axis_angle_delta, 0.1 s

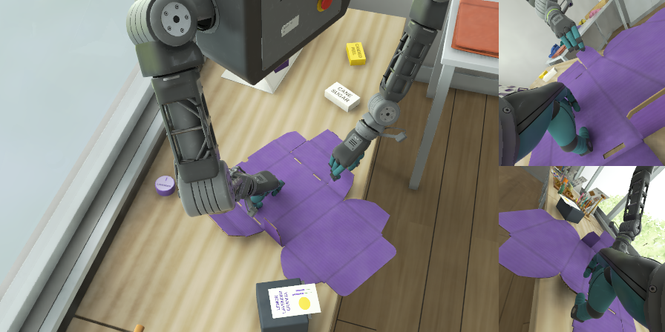R -136 -154 49, 11 9 -99, 12 99 11, 22, tips 16 21 105, 17 72 108, 6 44 74, -10 40 66. L -14 28 1, 7 -10 -99, 12 99 -9, 21, tips 16 -21 106, 17 -72 107, 6 -44 74, -10 -40 66. Base. Camera -701 791 1455, 44 -44 -78, -73 -68 -2

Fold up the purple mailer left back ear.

right position: 0.1 0.3 -0.1; rotation: 0.92 -0.28 -0.26 0.4; gripper: 0.7; thumb: 0.1 0.5 0.0; index: 0.0 0.0 0.0; middle: 0.0 0.0 0.0; ring: 0.0 0.0 0.0
left position: 0.0 0.1 -0.6; rotation: -1.00 0.03 -0.09 0.9; gripper: 2.4; thumb: 0.1 0.3 0.4; index: -0.1 0.0 0.0; middle: 0.0 0.0 0.0; ring: 0.0 0.0 0.0
base: 0.0 0.0 0.0
